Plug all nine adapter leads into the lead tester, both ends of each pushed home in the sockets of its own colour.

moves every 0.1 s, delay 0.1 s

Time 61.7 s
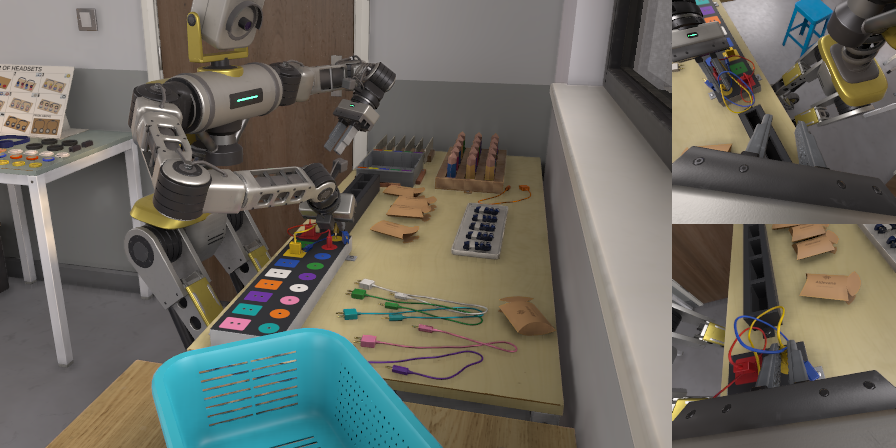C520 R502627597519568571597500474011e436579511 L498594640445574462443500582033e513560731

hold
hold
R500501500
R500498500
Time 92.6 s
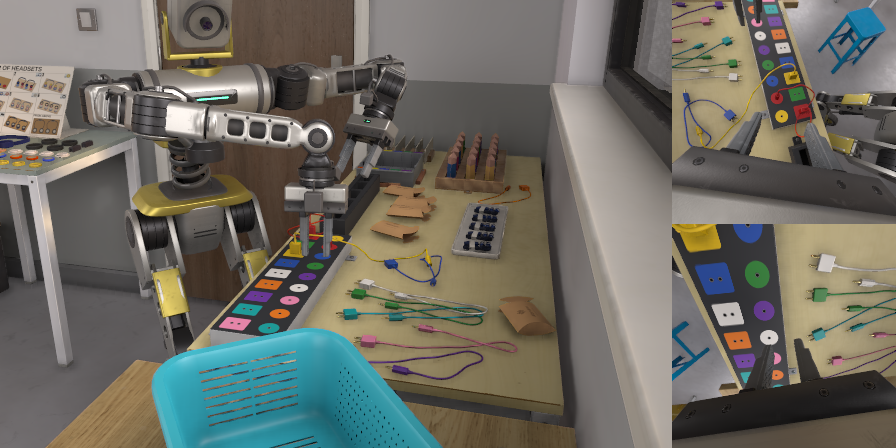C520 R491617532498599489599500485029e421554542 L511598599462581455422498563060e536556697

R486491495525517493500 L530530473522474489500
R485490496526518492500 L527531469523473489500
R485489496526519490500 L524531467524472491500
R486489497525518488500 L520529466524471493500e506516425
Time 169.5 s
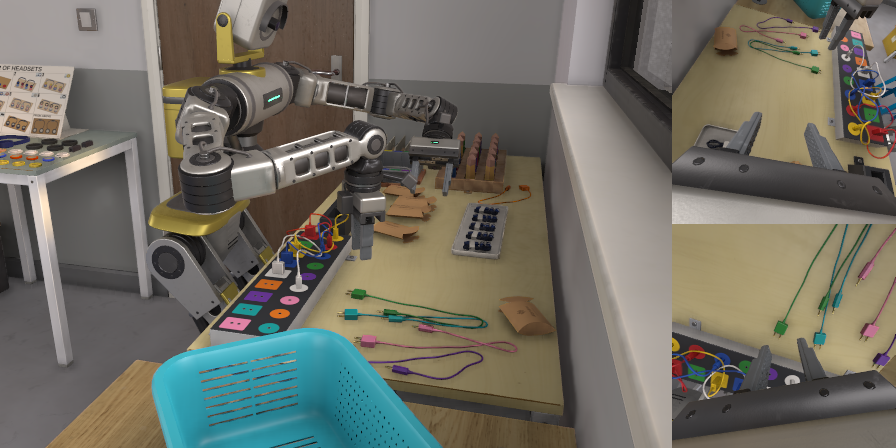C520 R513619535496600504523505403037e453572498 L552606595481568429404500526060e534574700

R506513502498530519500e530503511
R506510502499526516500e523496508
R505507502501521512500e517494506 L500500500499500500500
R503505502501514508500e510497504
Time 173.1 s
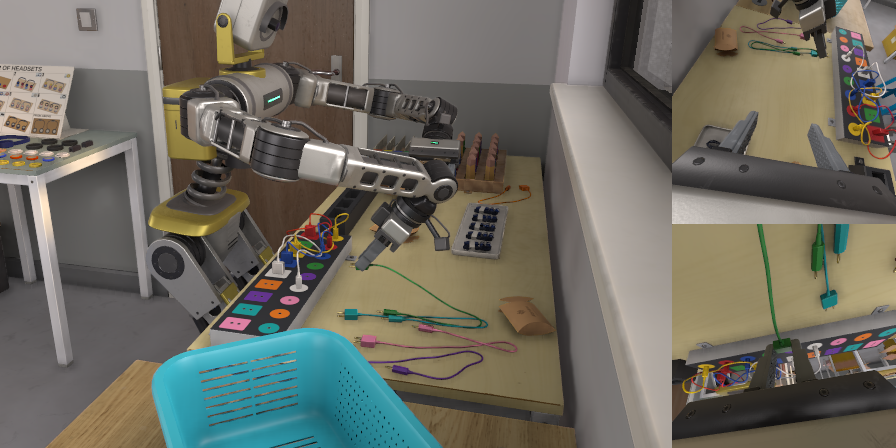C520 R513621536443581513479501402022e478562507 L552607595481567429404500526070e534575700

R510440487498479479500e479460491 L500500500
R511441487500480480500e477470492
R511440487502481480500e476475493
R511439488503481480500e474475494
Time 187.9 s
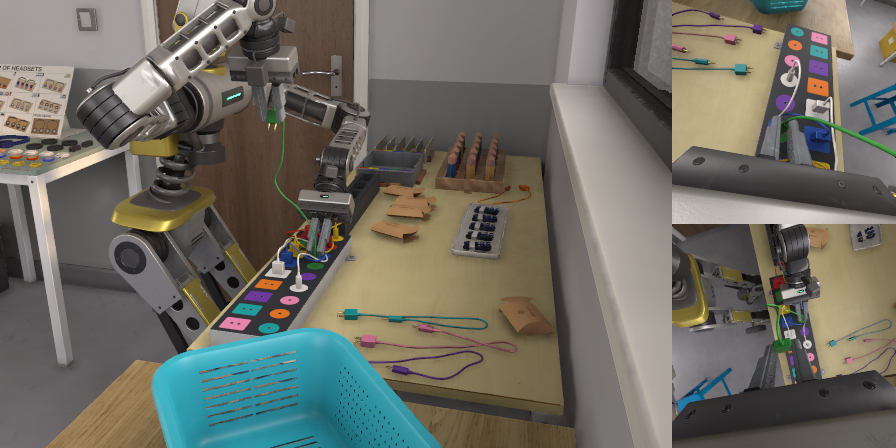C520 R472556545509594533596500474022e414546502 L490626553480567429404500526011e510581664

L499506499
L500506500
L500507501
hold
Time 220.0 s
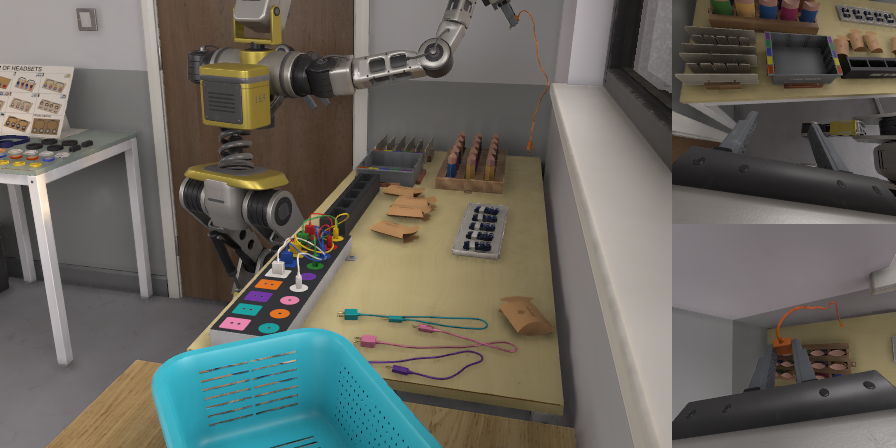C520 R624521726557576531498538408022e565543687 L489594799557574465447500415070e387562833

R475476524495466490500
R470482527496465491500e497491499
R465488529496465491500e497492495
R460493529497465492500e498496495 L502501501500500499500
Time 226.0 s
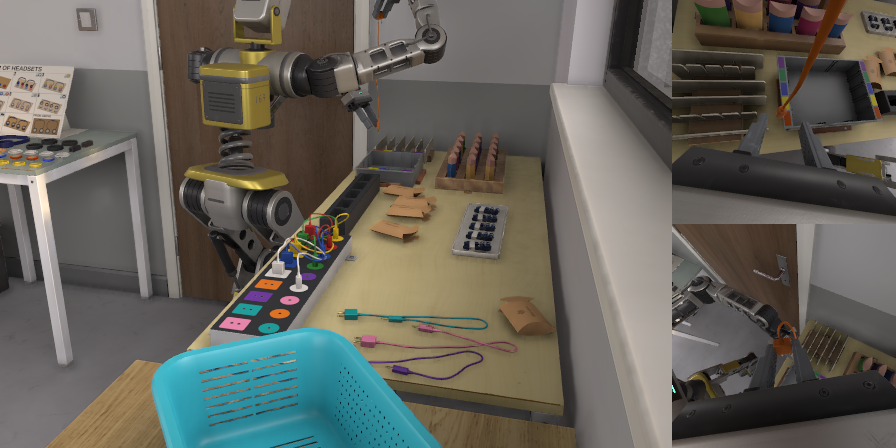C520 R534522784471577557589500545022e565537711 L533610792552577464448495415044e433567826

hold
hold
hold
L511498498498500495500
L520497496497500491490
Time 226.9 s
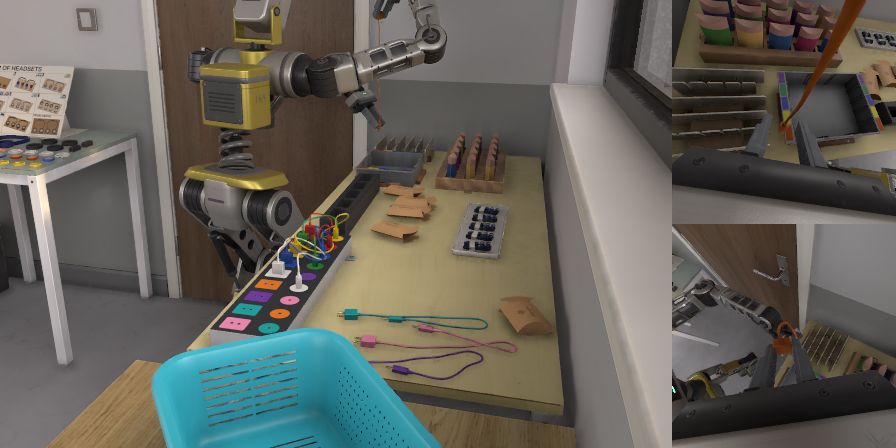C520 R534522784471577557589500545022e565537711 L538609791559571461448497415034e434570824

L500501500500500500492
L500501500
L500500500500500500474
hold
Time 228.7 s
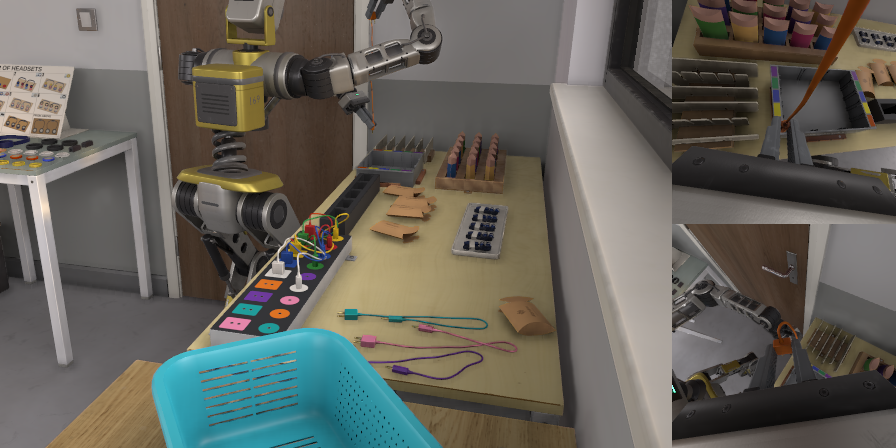C520 R527522779469577556588500548022e561537708 L531609786560571463451497413011e428571818

B445498530
L499500500 B439498533
B434498535
B432498536
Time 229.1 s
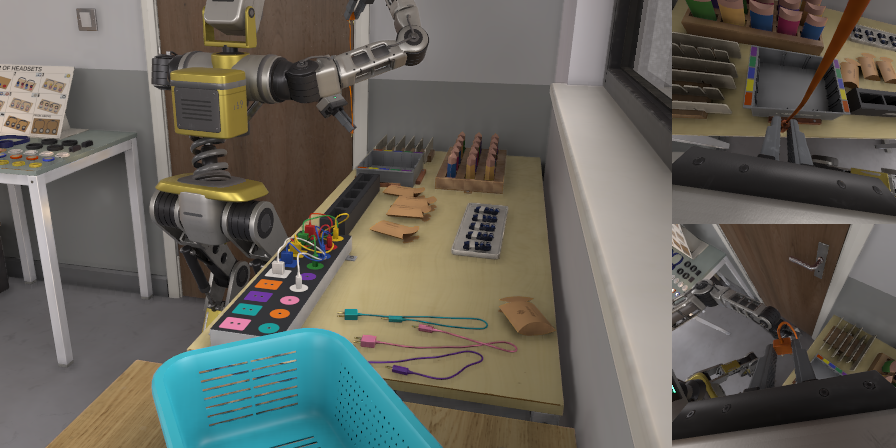C520 R509522766464577553583500556022e550537699 L512609773564571469459497409011e408571796

R499500500 B432498536
L500500500500499500500 B433498536
B435498535
B439498533
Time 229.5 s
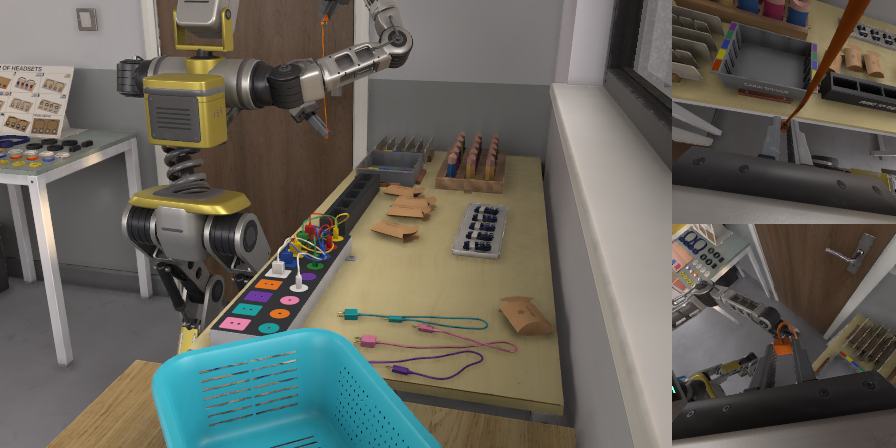C520 R490522747459577549577500564022e538537685 L492609755567571477470497405011e386571766

R501500500 L501500500 B444498529
B451498526
B460499522
B469500517
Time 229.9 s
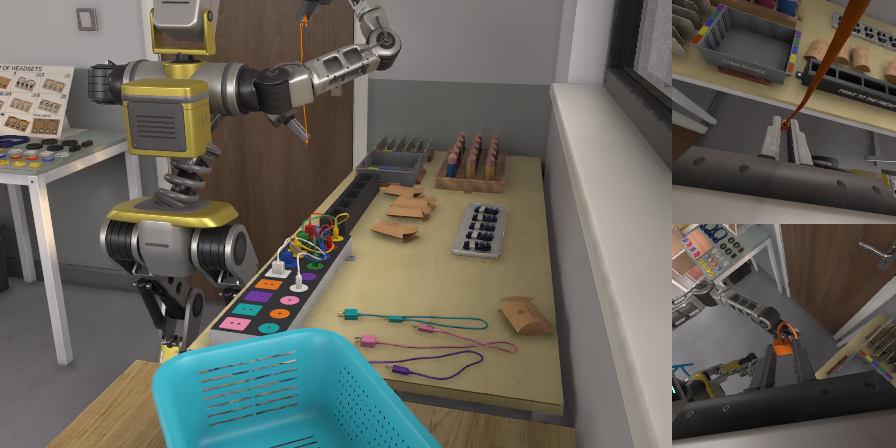C520 R476522731455577545571500571022e529537672 L478609739569571483478497402011e370570740

L501501501 B479500511
B489500506
B496500499
R501501501 B496500490
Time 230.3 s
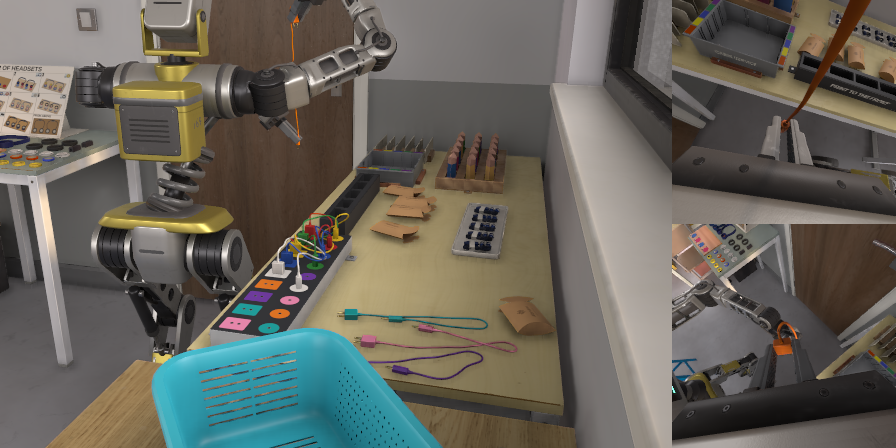C520 R472522725453577544569500573022e526537667 L473609733569571485481497402011e364570729

B490500480
B483500471
L500499498500501500500 B478501462
R500499499 B473501453
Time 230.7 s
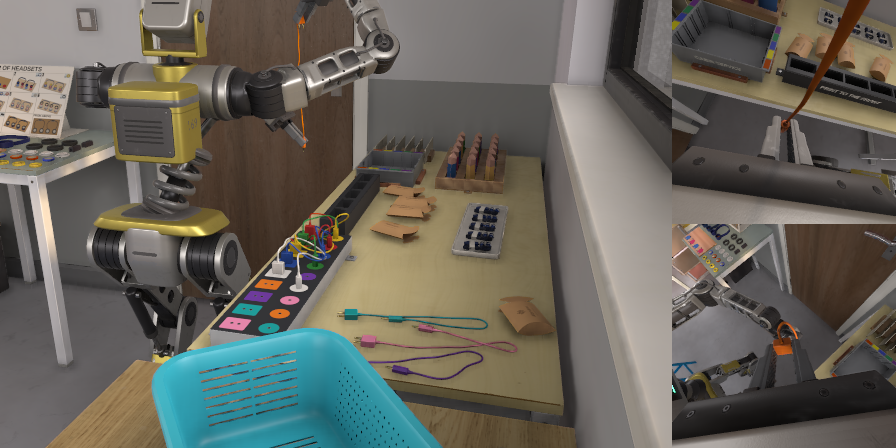C520 R477522716456577547573500568022e527537657 L479609724568571480474497403011e369571727

L501500499 B469502445
R501499498 B465502438
B462502432
B459503427
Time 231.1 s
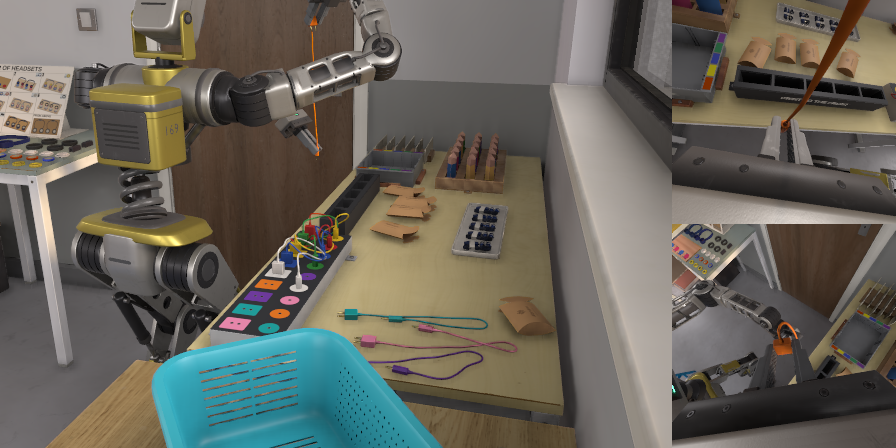C520 R486522689465577554584500554022e525537625 L490609696563571468457497410011e381571719

B457503423
B456503420
B455503418
B455504418
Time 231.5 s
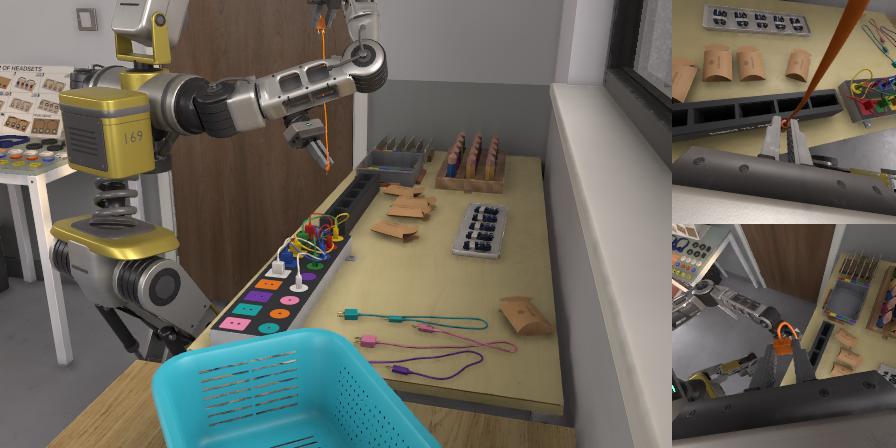C520 R492522651478577560594500534022e515537581 L496609657554571454438497422011e396571705

B455504419
B456504421
B458503424
B460502428
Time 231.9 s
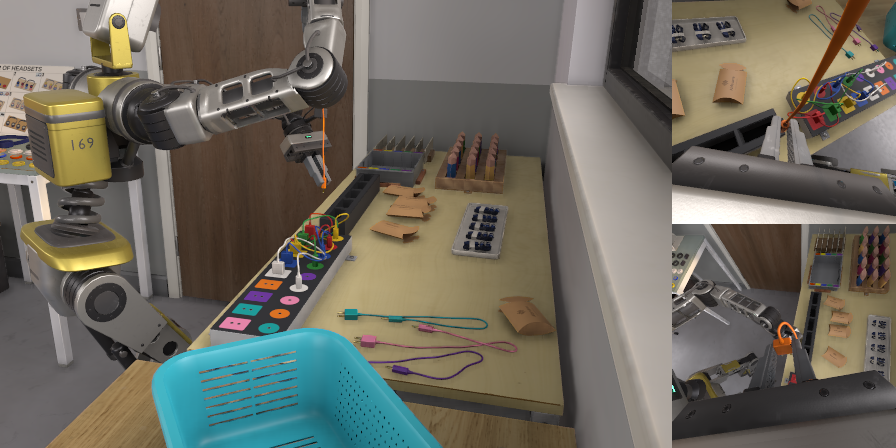C520 R487522612494577564599500510022e493537537 L493609617541571443421497439011e407571687

B463502433
B467502440
B471502447
B475501455
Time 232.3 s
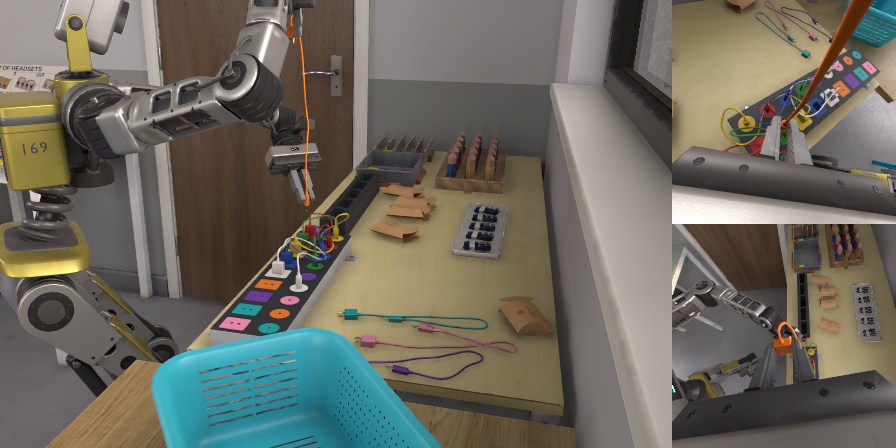C520 R477521581506577564600500491022e467537506 L484609585530571436411497455011e413571670

B480501464
L500500501 B486500474
R501501502 B491500483
R501501502 L501500502 B496500492
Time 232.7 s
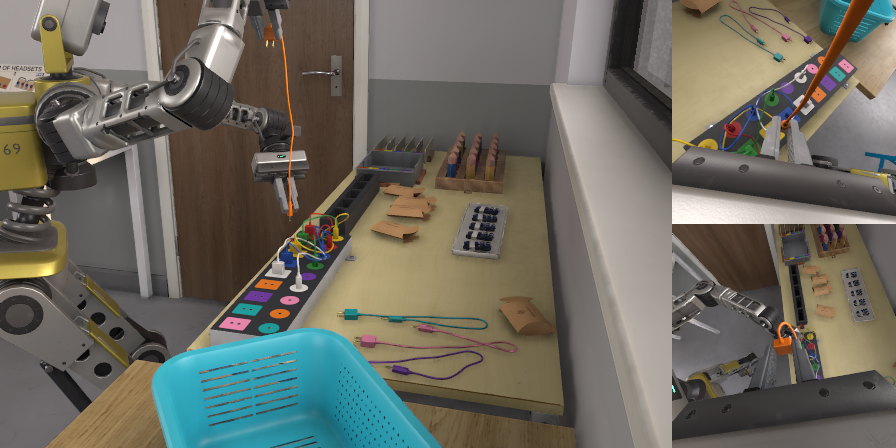C520 R469521567512577563598500481022e450537491 L477609570523571433407497465011e415571660

B502500492
B510500483
B517499469
L501501499 B524499455
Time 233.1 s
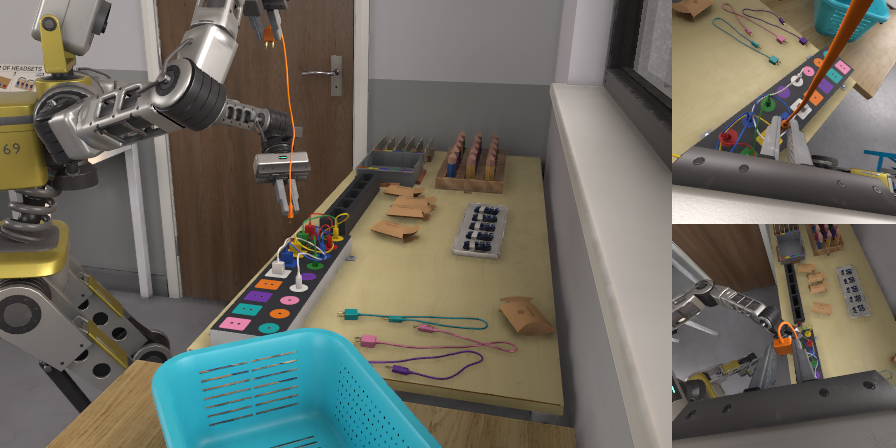C520 R471522564515577562597500477022e448537489 L479609566520571432405497468011e419571659

L500501498 B529498444
R501500499 B534498435
B537498429
R500500499 B539498425
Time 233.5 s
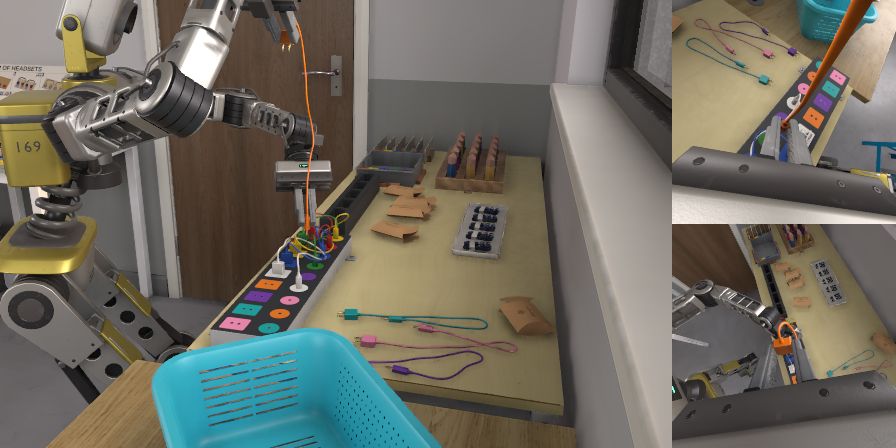C520 R480522547526577559592500460022e445537478 L488609548508571430401497485011e443571651

B540497424
B539497426
R500500499 B536497431
B532498438
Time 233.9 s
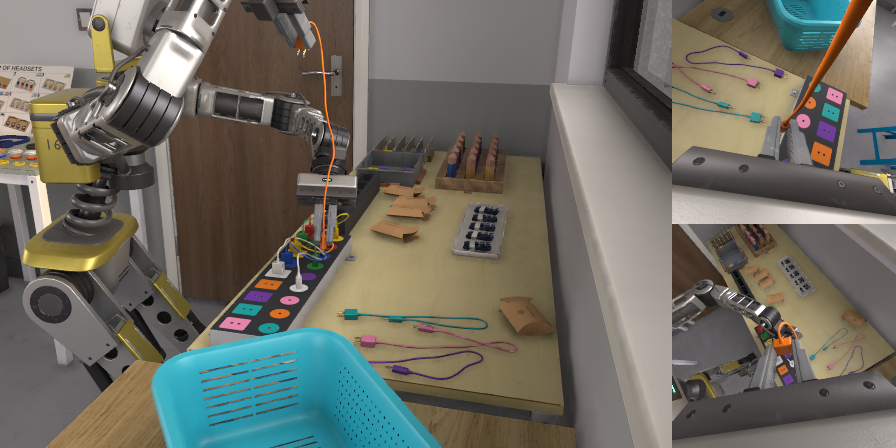C520 R488522524538577552581500441022e437537465 L495609523492571430400497508011e474571633

B528499447
R500500501 B522499459
B515499472
L500499501 B507500485
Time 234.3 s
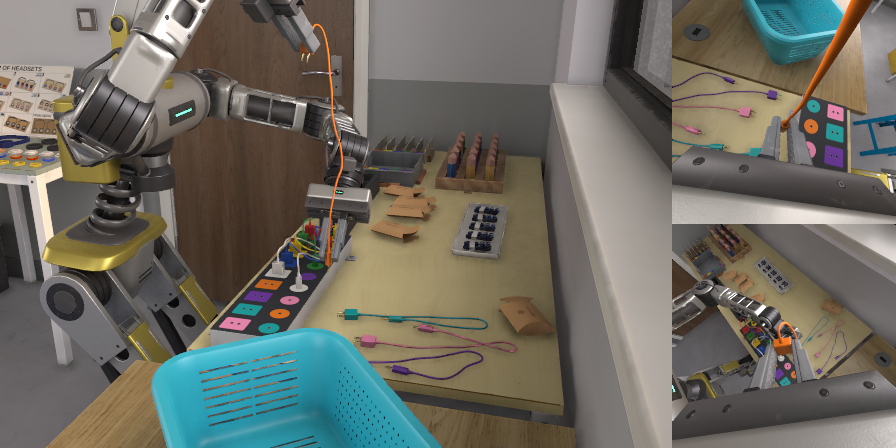C520 R490522508545577546571500430022e431537456 L497609506482571432403497522011e494571617

R500499502
R500499502
hold
hold
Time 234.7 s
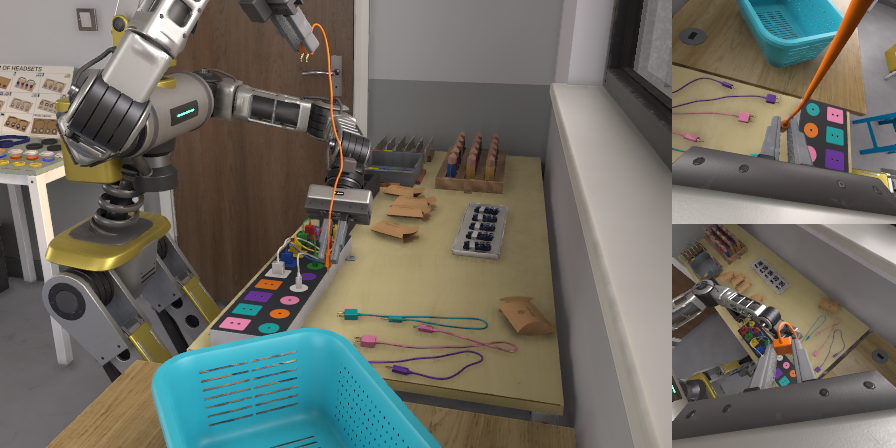C520 R489522507546577545570500429022e429536455 L497609505481571432403497524011e497571614

hold
hold
R493507497498498502500 L491498499
R485516494497495503500 L481495498499501499500
R476525490495493505500 L469493498498501499500
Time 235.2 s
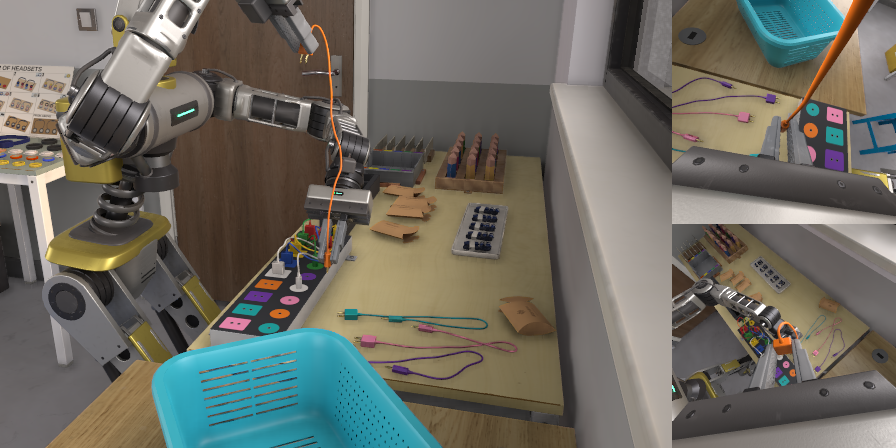C520 R489523506544578544571500429022e429537455 L496609505481571432403497524011e497570614

R470532487493491506500 L463495497497501499500
R467537486491489507500 L463507497497502499500
R465538485491488507500 L468520497
R465537486491489507500 L479527498499501500500
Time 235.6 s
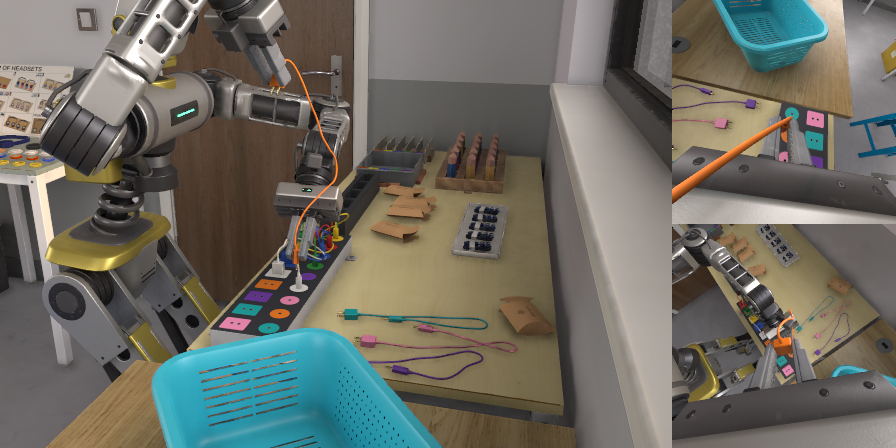C520 R477536501533585541579499439022e421543450 L482608504481568430403500526011e497569615

R467535486491490507500 L491526499
R472530488492491505500 L498521500
R478524491494493504500 L501514500
R484517494496495503500
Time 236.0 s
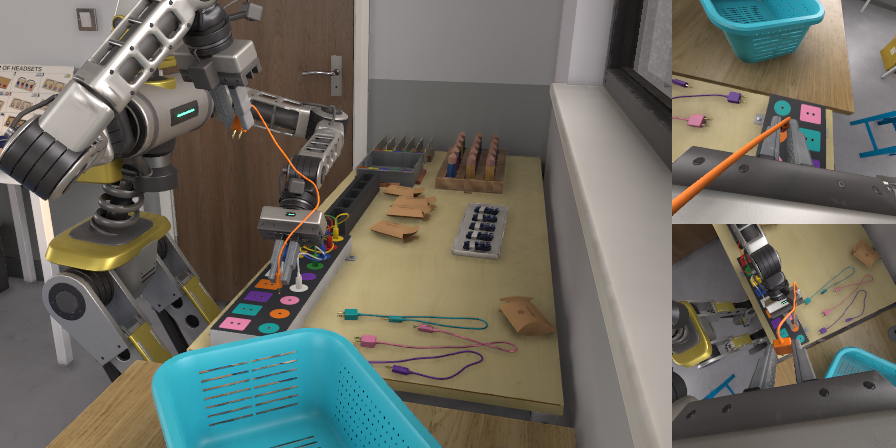C520 R463551496519592534588500452022e410550447 L476619503481568429404500526011e496575614

R490511496497497502500 L500502501
hold
R499501499
hold
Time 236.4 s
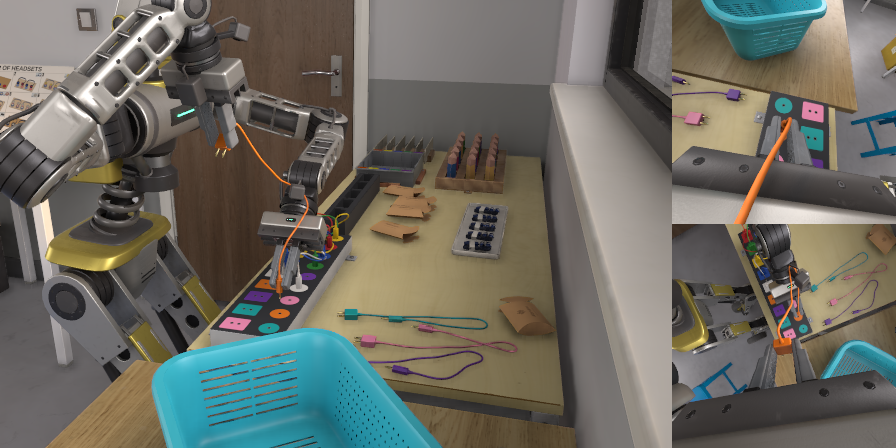C520 R458556494515594531590500456022e405551446 L476620503481568429404500526011e496576614

hold
hold
R506497506
R512495514
R520492522
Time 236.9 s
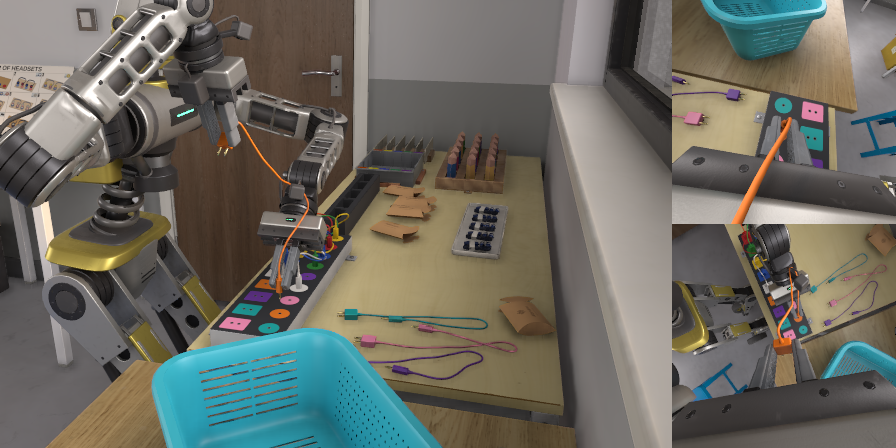C520 R459555495515594531590500456022e406551446 L476620503481568429404500526011e496576614

R526490525500499500500e536488509
R532490525500498500500e535482512
R537492520500497499500e533483514
R541496510500495499500e527486513
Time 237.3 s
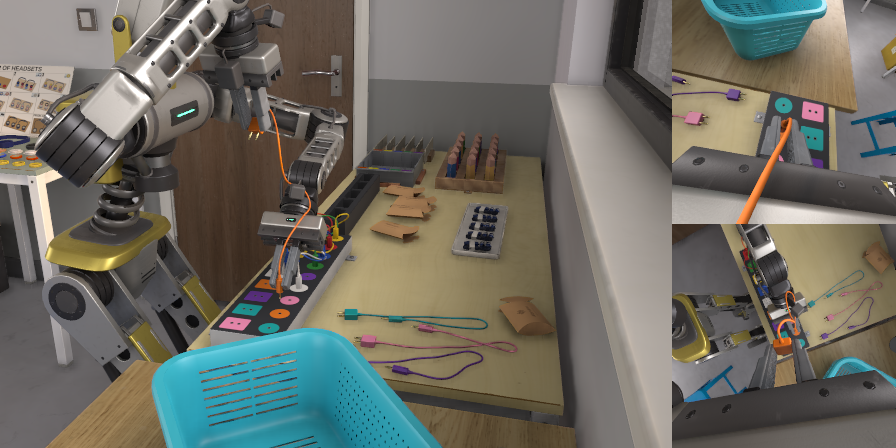C520 R471551505514594531591501458022e421546450 L476620503481568429404500526011e496576614

R543500500500493499500e524489513
R542502491500492499500e518490511
R537504484500492499500e514493509
R520507472500494499500e500500500
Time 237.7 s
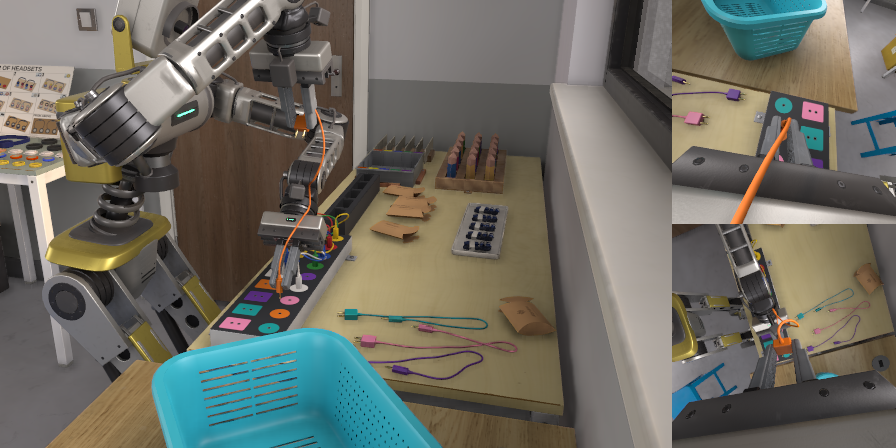C520 R489551505511594532595500468022e432541455 L476620503481568429404500526011e496576614

R502510463500496500500
R489511458
R483510460500499500500
R482508466
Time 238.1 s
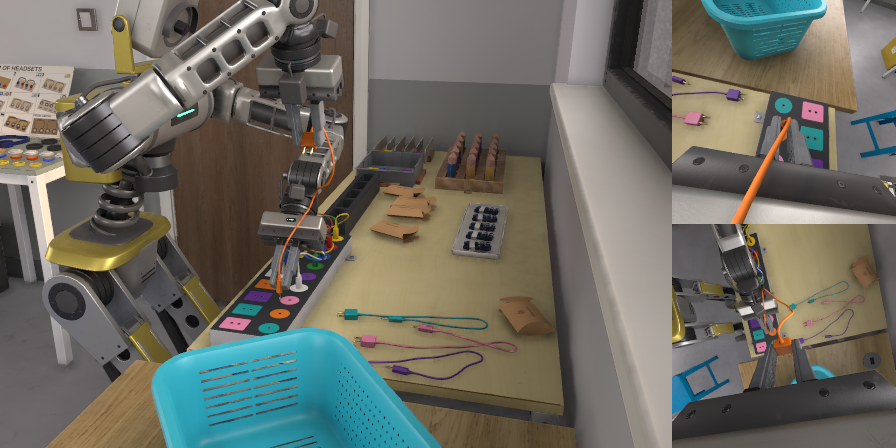C520 R490555489509594533596500472022e429543453 L476620503481568429404500526011e496576614

R484507472
R489505480
R494503488
R497502494
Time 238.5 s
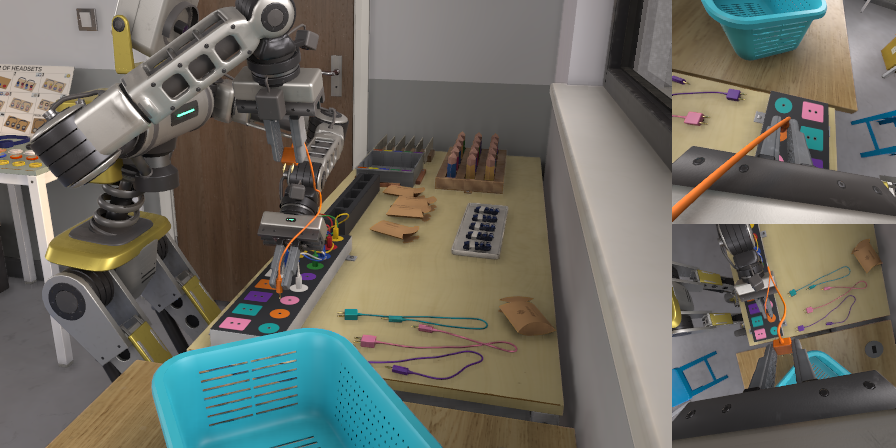C520 R484558479509594533596500473022e420546449 L476620503481568429404500526011e496576614

hold
R500500500
hold
hold
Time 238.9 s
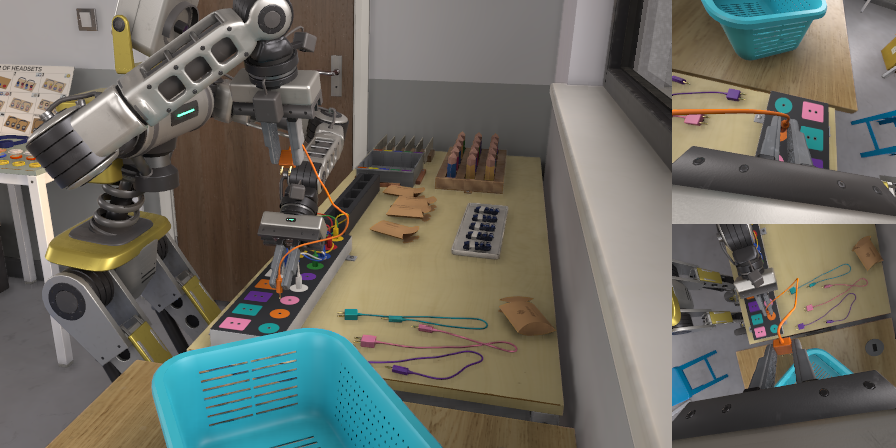C520 R483558478509594533596500473022e419546449 L476620503481568429404500526011e496576614

hold
hold
hold
hold
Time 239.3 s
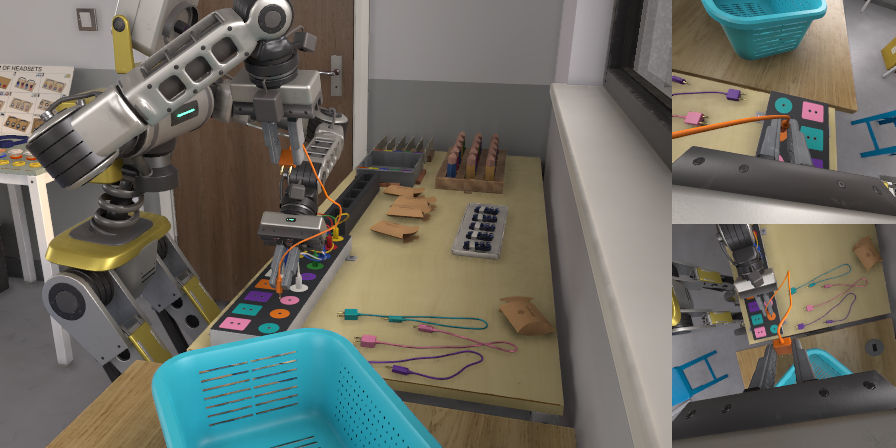C520 R483558478509594533596500473022e419546449 L476620503481568429404500526011e496576614

hold
hold
hold
hold
hold
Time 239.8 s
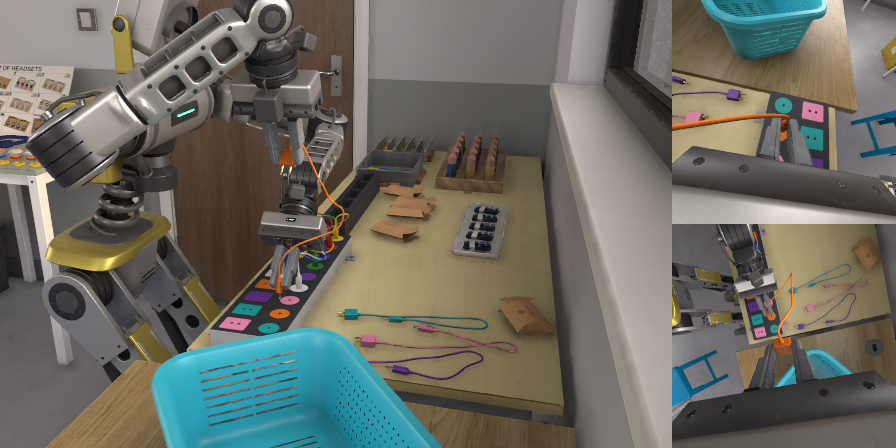C520 R483558478509594533596500473022e419546449 L476620503481568429404500526011e496576614

hold
L500504500
L501507501
L500510500
L500510498
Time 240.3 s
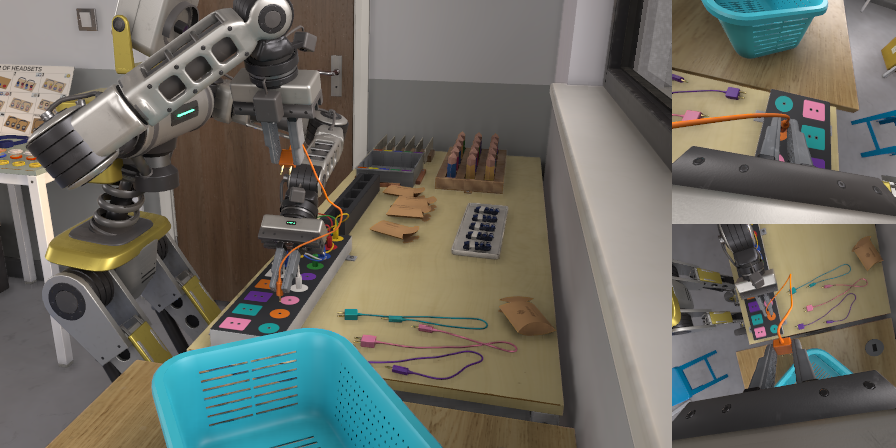C520 R483558478509594533596500473022e419546449 L476622504481568429404500526011e495577614

L499509497
L500507498
L500506498
L500506498
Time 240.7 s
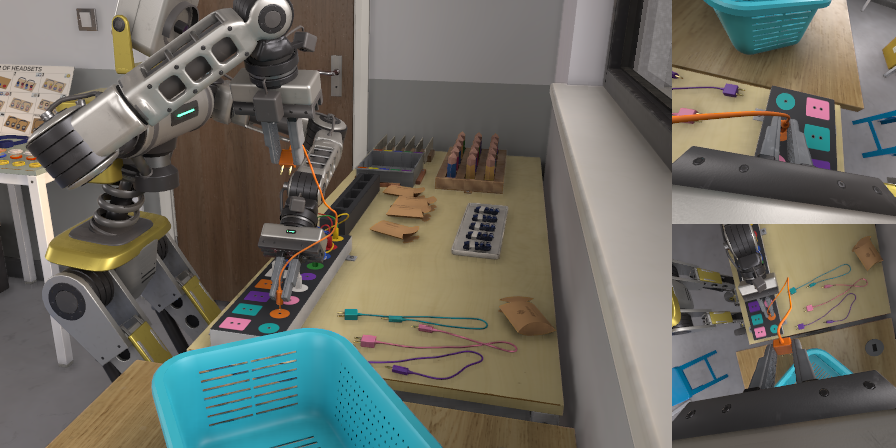C520 R483558478509594533596500473022e419546449 L476626503481568429404500526011e495579613

L500505499
L500504501
L500503501
hold
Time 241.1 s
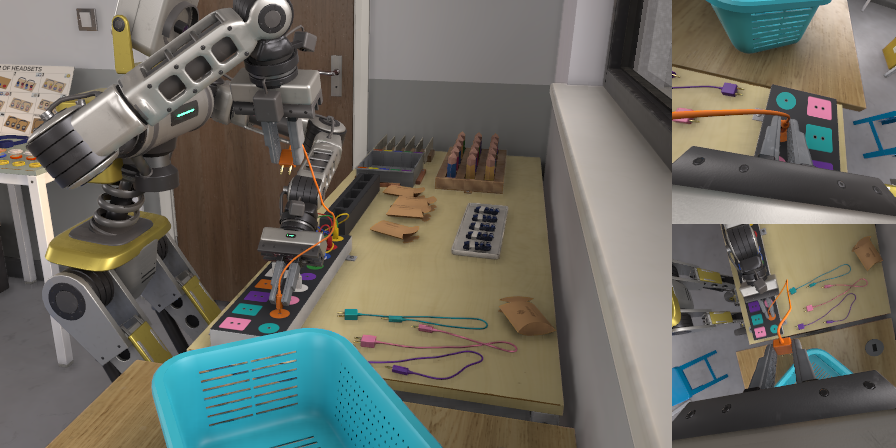C520 R483558478509594533596500473022e419546449 L476627502481567429404500526011e494580612

hold
L500506501
L501510502
L501512502
L501515502
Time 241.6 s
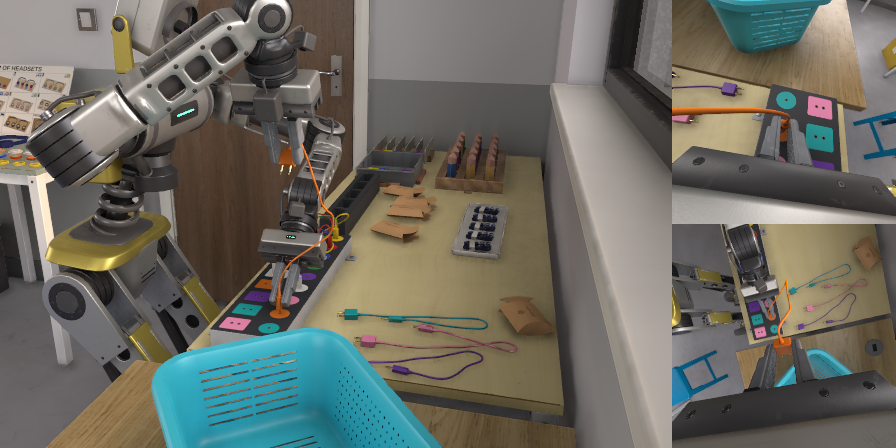C520 R483558478509594533596500473022e419546449 L476628502480567428404500527011e494581613

L501515502
L501518502
hold
hold
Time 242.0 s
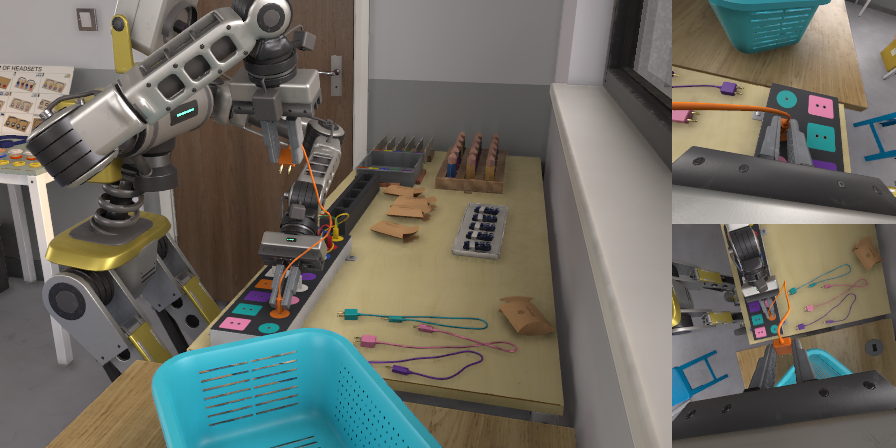C520 R483558478509594533596500473022e419546449 L476629502480565427404501527011e494582613

L501518502
L501519502
L501520502
L501521502
L501522502
hold
L501523502
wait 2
L501512502
L501503502504500500510
L500501502504500500509
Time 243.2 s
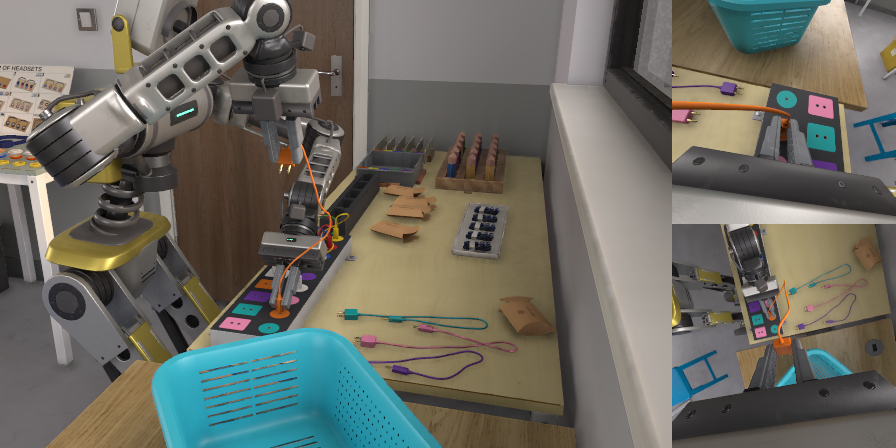C520 R483558478509594533596500473022e419546449 L476629502480565427404501527011e494582613

hold
L500498500
hold
L500500497503500499500
